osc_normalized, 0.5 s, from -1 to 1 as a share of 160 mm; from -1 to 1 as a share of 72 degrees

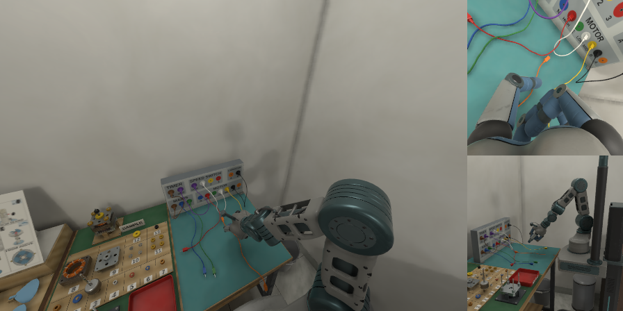R 443 -71 116, 64 2 -77, 2 -100 0, 21, tips 0 -22 158, -23 0 94, 0 18 158, 17 0 122. Base. Camera 22 126 761, 79 -35 -51, -41 -91 0

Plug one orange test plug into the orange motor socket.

[0.048, 0.039, -0.092, -0.001, -0.011, -0.021, 0.74, 0.000, 0.000, 0.000, 0.000, 0.000, 0.000, 0.000, 0.000, 0.000, 0.000, 0.000, 0.000, 0.000, 0.000, 0.000]
